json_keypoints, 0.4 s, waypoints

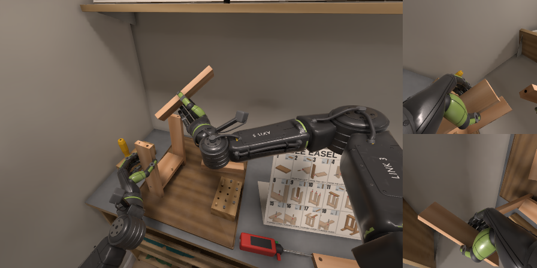R 582 -71 405, 74 45 50, 66 -35 -66, 43, tips 14 16 124, 20 75 125, 4 75 125, -12 75 122, -28 87 110. L 523 81 226, 80 -61 0, -61 -80 0, 53, tips 15 -12 124, 21 -80 125, 4 -81 125, -12 -82 122, -27 -76 109. Base. Head -13 38. Camera 107 -19 632, 77 -17 -61, -22 -98 0
{"right": {"points": [492.9, -125.4, 345.4, 560.6, -60.1, 426.4, 602.5, -82.2, 384.6], "thumb": [14.4, 16.5, 124.1], "index": [20.3, 74.5, 125.2], "middle": [3.9, 74.7, 125.2], "ring": [-12.5, 74.8, 121.7], "little": [-27.7, 86.9, 110.0]}, "left": {"points": [427.4, 153.4, 225.8, 500.6, 51.5, 225.8, 545.0, 109.7, 226.0], "thumb": [14.9, -12.5, 124.3], "index": [21.5, -80.4, 125.3], "middle": [4.3, -81.0, 125.2], "ring": [-11.8, -81.5, 121.8], "little": [-27.3, -75.6, 109.1]}, "base": [0.0, 0.0, 0.000], "head": [-0.222, 0.659]}

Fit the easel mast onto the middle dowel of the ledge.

{"right": {"points": [500.4, -116.2, 300.4, 562.4, -23.2, 350.5, 599.1, -50.6, 331.6], "thumb": [17.7, 67.5, 102.2], "index": [20.1, 44.9, 115.7], "middle": [4.6, 58.2, 119.9], "ring": [-12.4, 66.8, 120.0], "little": [-27.8, 87.9, 110.0]}, "left": {"points": [427.9, 153.5, 225.2, 505.3, 57.2, 225.3, 541.0, 103.8, 225.4], "thumb": [18.9, -65.5, 104.2], "index": [20.7, -49.8, 117.3], "middle": [4.1, -63.5, 121.1], "ring": [-12.3, -74.4, 121.3], "little": [-27.3, -75.9, 109.1]}}
